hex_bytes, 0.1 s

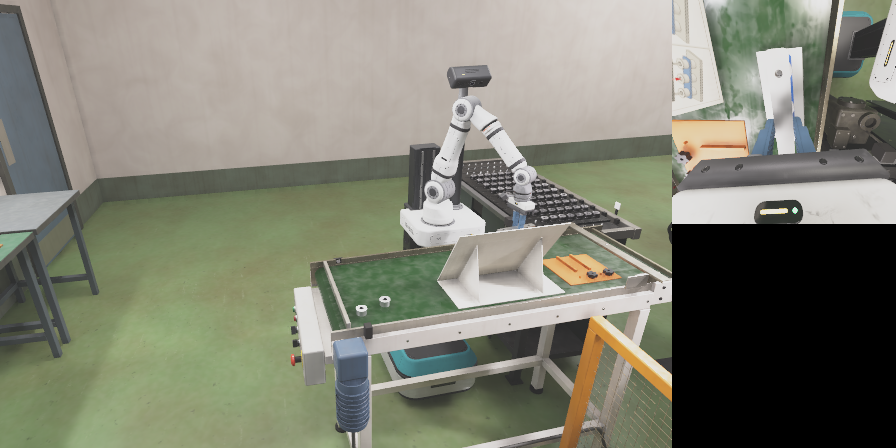R 746 808 1729, 0 100 0, -29 0 96, 25. Base. Camera 932, -1 41 91, 100 3 0

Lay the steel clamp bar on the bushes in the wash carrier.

80380280C800800800E1B800800800
